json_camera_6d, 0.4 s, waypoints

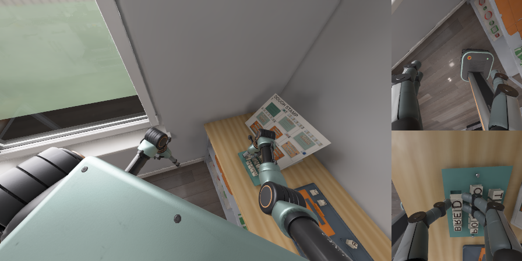R 341 164 831, 0 58 82, 96 -24 17, 17, tips 0 -18 145, 12 17 147, -12 17 146. L -162 168 728, 0 58 81, 92 32 -23, 126, tips 0 75 145, 12 -74 147, -12 -74 147. Base. Camera 844, 0 -58 -81
{"right": {"position": [0.341, 0.164, 0.831], "rotation": [-0.293, -0.780, 0.553, 0.956, -0.241, 0.167], "gripper": 0.017, "thumb": [0.000, -0.018, 0.145], "index": [0.012, 0.017, 0.147], "middle": [-0.012, 0.017, 0.146]}, "left": {"position": [-0.162, 0.168, 0.728], "rotation": [0.390, -0.747, 0.537, 0.921, 0.316, -0.229], "gripper": 0.126, "thumb": [0.000, 0.075, 0.145], "index": [0.012, -0.074, 0.147], "middle": [-0.012, -0.074, 0.147]}, "base": [0.000, 0.000, 0.000]}

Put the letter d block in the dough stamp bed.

{"right": {"position": [0.340, 0.179, 0.850], "rotation": [-0.301, -0.780, 0.548, 0.953, -0.254, 0.163], "gripper": 0.002, "thumb": [0.000, -0.009, 0.142], "index": [0.012, 0.009, 0.144], "middle": [-0.012, 0.010, 0.144]}, "left": {"position": [-0.162, 0.168, 0.728], "rotation": [0.390, -0.747, 0.538, 0.921, 0.316, -0.229], "gripper": 0.126, "thumb": [0.000, 0.075, 0.145], "index": [0.012, -0.074, 0.147], "middle": [-0.012, -0.074, 0.147]}, "base": [0.000, 0.000, 0.000]}
